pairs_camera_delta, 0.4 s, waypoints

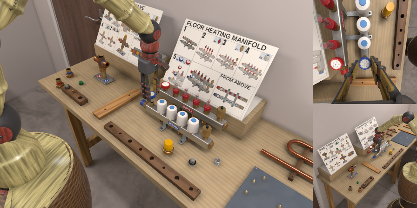R -24 -47 1014, 0 76 65, -68 48 -55, 38. Base. Camera 760, 0 -76 -65

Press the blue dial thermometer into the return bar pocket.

position x=+4 y=+13 z=+6 rotation rx=-0.1 ry=+0.1 rz=-0.2 grip=-38 | base forward=+0 left=+0 turn_left=+0.0
